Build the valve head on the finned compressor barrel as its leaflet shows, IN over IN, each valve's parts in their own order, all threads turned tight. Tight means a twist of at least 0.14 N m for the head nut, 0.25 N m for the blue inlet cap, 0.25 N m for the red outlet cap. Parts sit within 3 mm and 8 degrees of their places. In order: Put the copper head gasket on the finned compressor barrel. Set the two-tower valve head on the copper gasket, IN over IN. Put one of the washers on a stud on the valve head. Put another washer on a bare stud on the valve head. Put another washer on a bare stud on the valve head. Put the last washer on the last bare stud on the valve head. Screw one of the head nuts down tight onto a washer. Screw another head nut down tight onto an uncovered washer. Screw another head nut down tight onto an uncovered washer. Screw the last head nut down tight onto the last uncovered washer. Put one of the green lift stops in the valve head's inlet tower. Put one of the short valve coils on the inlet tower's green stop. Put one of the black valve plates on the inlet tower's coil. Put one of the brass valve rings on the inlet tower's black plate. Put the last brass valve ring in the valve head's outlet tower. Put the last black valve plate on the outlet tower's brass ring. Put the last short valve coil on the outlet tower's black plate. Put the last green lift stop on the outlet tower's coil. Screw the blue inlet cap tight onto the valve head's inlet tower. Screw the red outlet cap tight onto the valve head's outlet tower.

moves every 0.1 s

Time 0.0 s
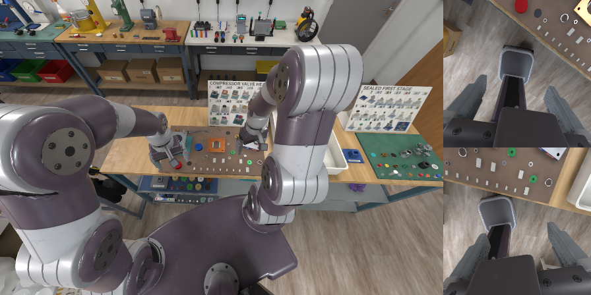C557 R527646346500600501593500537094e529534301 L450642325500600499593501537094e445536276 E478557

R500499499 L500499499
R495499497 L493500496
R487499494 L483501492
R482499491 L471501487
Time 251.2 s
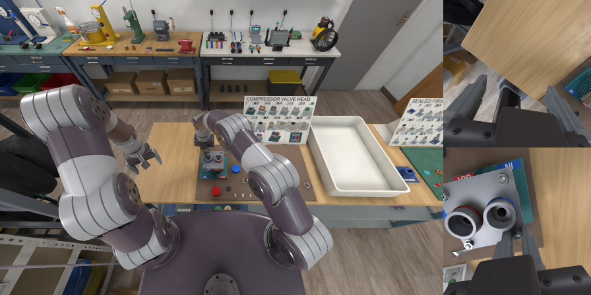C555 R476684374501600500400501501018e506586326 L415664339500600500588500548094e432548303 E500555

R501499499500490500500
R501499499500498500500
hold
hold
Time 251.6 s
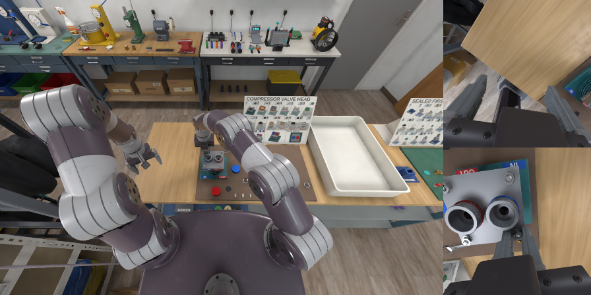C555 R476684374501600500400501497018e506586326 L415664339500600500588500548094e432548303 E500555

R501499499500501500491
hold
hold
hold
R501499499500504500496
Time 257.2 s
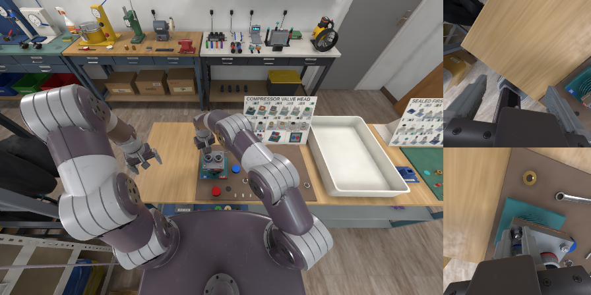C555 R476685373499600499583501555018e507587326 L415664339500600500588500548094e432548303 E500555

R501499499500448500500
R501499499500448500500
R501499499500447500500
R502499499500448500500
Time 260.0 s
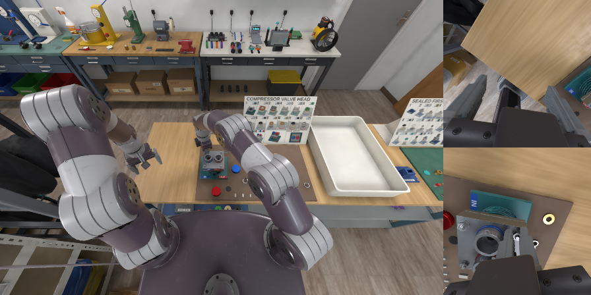C555 R476685374501600499473501596012e506587326 L415664339500600500588500548094e432548303 E500555

R501499498500552499500
R501499498500551500500
R501499498500552500500
R501499498500551500500
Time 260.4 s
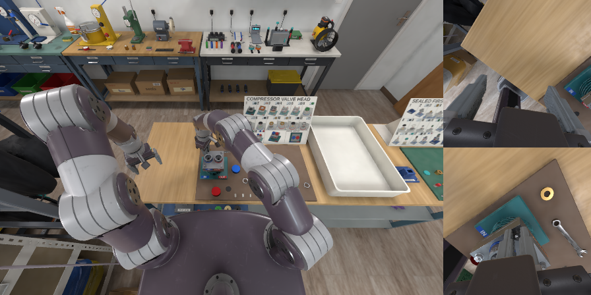C555 R476685373500600499551500586012e506587326 L415664339500600500588500548094e432548303 E500555

R501499498500551499500
R501499498500552499500
R501499498500552500500
R501499498500552500500
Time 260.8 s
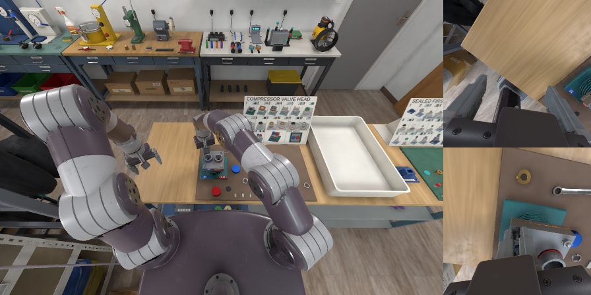C555 R476685373500600500597500525012e506587326 L415664338500600500588500548094e432548303 E500555

R501499498500552500500
R501499498500551500500
R501499498500551500500
R501499498500551500500
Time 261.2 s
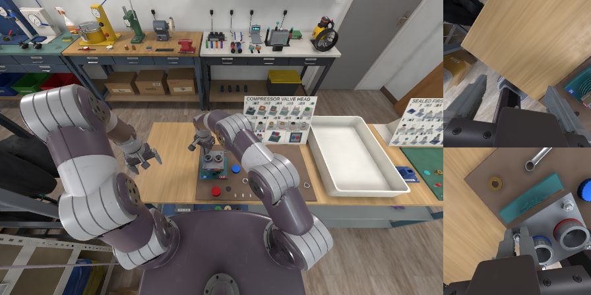C555 R476685373499600500585500448012e507587326 L415664338500600500588500548094e432548303 E500555

R501499498500540500500
R501499498500519500500
hold
hold
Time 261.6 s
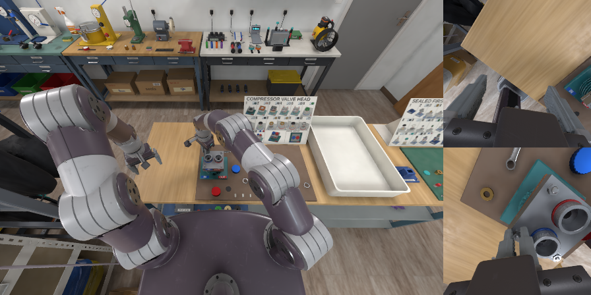C555 R476685373499600500568501427012e507586325 L415664338500600500588500548094e432548303 E500555

R501499498500518500500
R501499498500536500500
R501499499500542500500
R501499499500542500500
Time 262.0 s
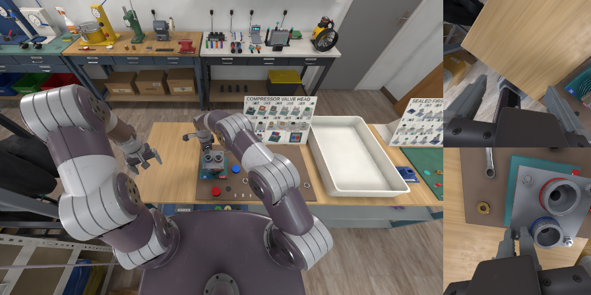C555 R476685374499600500524501403012e507586326 L415664339500600500588500548094e432548303 E500555

R501499499500538500500
R501499499500532499500
R501499499500525500500
R501499499500518500500
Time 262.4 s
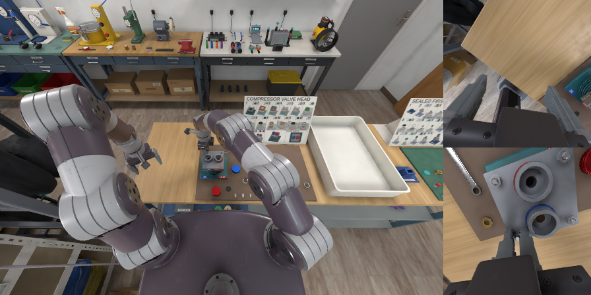C555 R476685374500600501481500402013e507586326 L415664339500600500588500548094e432548303 E500555

R501499499500511500500
hold
hold
R501499499500501500510
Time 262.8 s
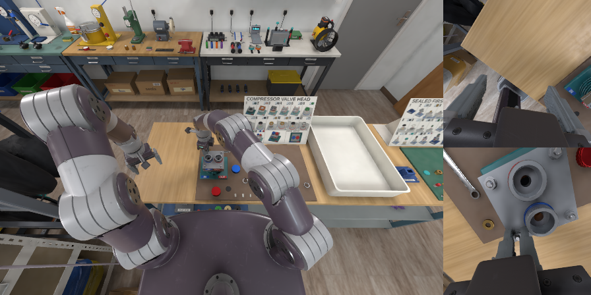C555 R476685374500600500476500403016e506587326 L415664339500600500588500548094e432548303 E500555

R501499499500501500505
R501498497
R501496497
R501492498
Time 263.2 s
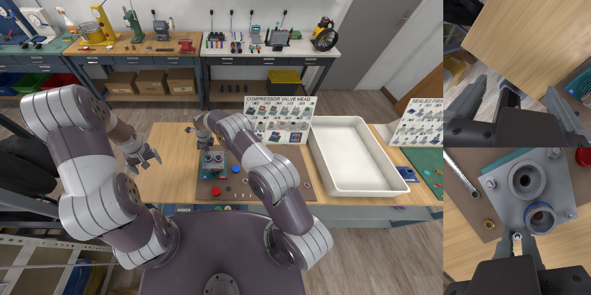C555 R476684374500600500475500403018e507586325 L415664339500600500588500548094e432548303 E500555

R501485499
R501480499
R502486498
R501495498
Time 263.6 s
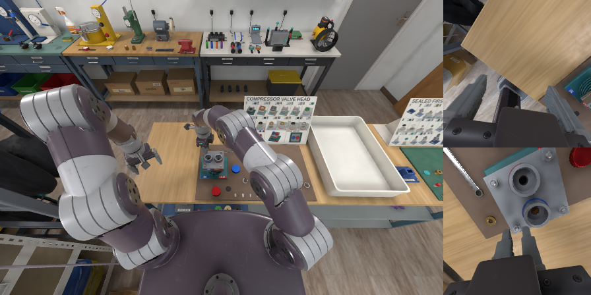C555 R476678374500600501475501403018e507582325 L415664339500600500588500548094e432548303 E500555

R501499499
hold
hold
hold
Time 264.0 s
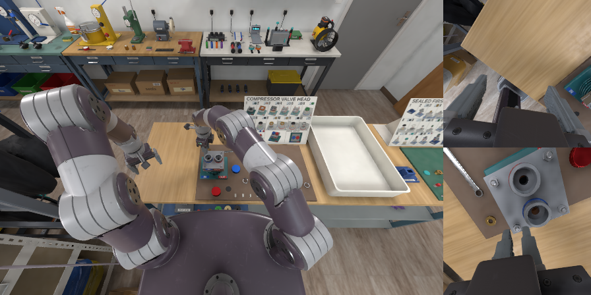C555 R476678374500600500475500403018e507582324 L415664339500600500588500548094e432548303 E500555

R506491497500500500522
R513485495
R526487491500503500500
R539493488500507500500
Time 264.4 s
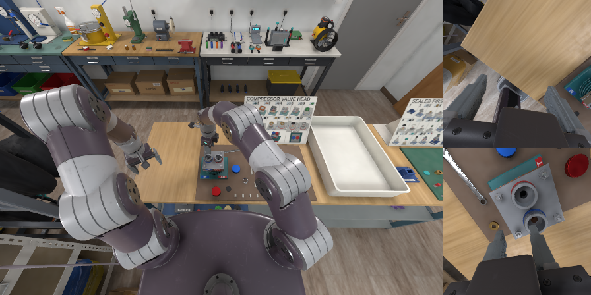C555 R484674371500600501471501404040e511576323 L415664339500600500588500548094e433548303 E500555

R547500485500509500500
R550506484500511500500
R550508484500513500500
R550509483499514499500
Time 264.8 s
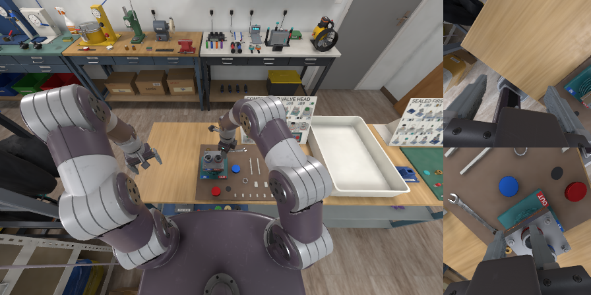C555 R503676366499600501457500410040e522568321 L415664339500600500588500548094e432548303 E500555

R550509483499515499500
R551509483500516499500
R550509484500517499500
R550509484500517499500
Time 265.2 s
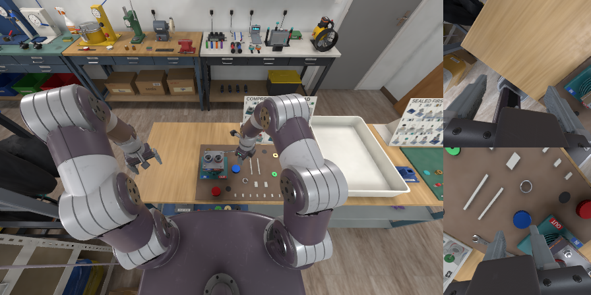C555 R527681358499600501434500425040e533565320 L415664339500600500588500548094e432548303 E500555

R550509484500517499500
R550509484500517499500
R550509484500518499500
R551510484500518499500
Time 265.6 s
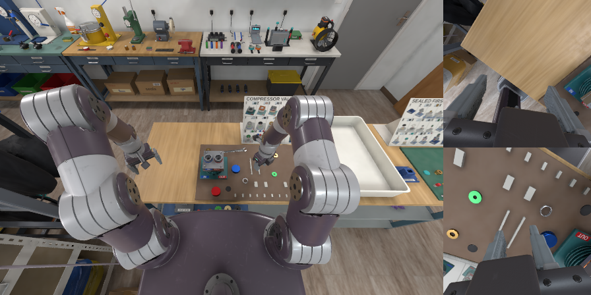C555 R549685351499600501417500445040e547565320 L415664339500600500588500548094e432548303 E500555

R550509484500517499500
R550509484500516499500
R550509484500516499500
R550510484500515499500
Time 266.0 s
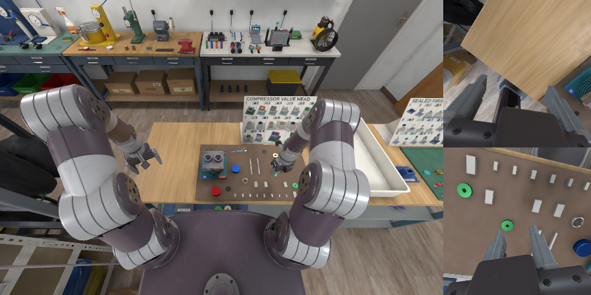C555 R568689346499600501407500464040e561567318 L415664339500600500588500548094e432548303 E500555

R550510484499514499500
R549511485500512499500
R546515485500511499500 L500499499
R542518486500509499500
